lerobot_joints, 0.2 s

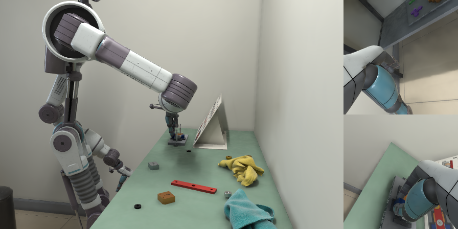R joints 69 19 -99 105 32 -49 38, 487 212 835, 8 0 -100, 45 89 4, 4, tips 23 40 153, 25 73 155, 8 56 79. L joints -25 13 -5 88 -19 -23 26, 217 304 445, -6 16 -99, -100 -1 6, 119, tips 22 14 152, 30 -130 154, 6 -130 154. Torso joints 564. Camera 181 -1447 1281, 17 97 -20, 98 -18 0
{"right_j1.pos": 68.9, "right_j2.pos": 18.9, "right_j3.pos": -99.2, "right_j4.pos": 104.5, "right_j5.pos": 31.7, "right_j6.pos": -48.8, "right_j7.pos": 38.2, "right_grip.pos": 3, "right_thumb_x.pos": 22.8, "right_thumb_y.pos": 40.3, "right_thumb_z.pos": 152.8, "right_index_x.pos": 24.5, "right_index_y.pos": 72.8, "right_index_z.pos": 154.7, "right_middle_x.pos": 8.5, "right_middle_y.pos": 56.0, "right_middle_z.pos": 78.9, "left_j1.pos": -25.3, "left_j2.pos": 12.9, "left_j3.pos": -5.2, "left_j4.pos": 87.6, "left_j5.pos": -18.7, "left_j6.pos": -23.1, "left_j7.pos": 26.4, "left_grip.pos": 100, "left_thumb_x.pos": 21.5, "left_thumb_y.pos": 13.6, "left_thumb_z.pos": 151.9, "left_index_x.pos": 29.9, "left_index_y.pos": -129.7, "left_index_z.pos": 153.6, "left_middle_x.pos": 5.8, "left_middle_y.pos": -130.2, "left_middle_z.pos": 154.5, "t1.pos": 564.4}

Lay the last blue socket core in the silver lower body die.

{"right_j1.pos": 68.8, "right_j2.pos": 19.2, "right_j3.pos": -99.2, "right_j4.pos": 103.5, "right_j5.pos": 33.7, "right_j6.pos": -46.9, "right_j7.pos": 37.4, "right_grip.pos": 0, "right_thumb_x.pos": 25.7, "right_thumb_y.pos": 57.1, "right_thumb_z.pos": 147.7, "right_index_x.pos": 26.9, "right_index_y.pos": 57.7, "right_index_z.pos": 149.5, "right_middle_x.pos": 8.5, "right_middle_y.pos": 56.1, "right_middle_z.pos": 78.9, "left_j1.pos": -25.2, "left_j2.pos": 12.9, "left_j3.pos": -5.3, "left_j4.pos": 87.5, "left_j5.pos": -18.7, "left_j6.pos": -23.1, "left_j7.pos": 26.4, "left_grip.pos": 100, "left_thumb_x.pos": 21.6, "left_thumb_y.pos": 13.5, "left_thumb_z.pos": 151.9, "left_index_x.pos": 29.9, "left_index_y.pos": -129.7, "left_index_z.pos": 153.6, "left_middle_x.pos": 5.8, "left_middle_y.pos": -130.2, "left_middle_z.pos": 154.5, "t1.pos": 564.4}
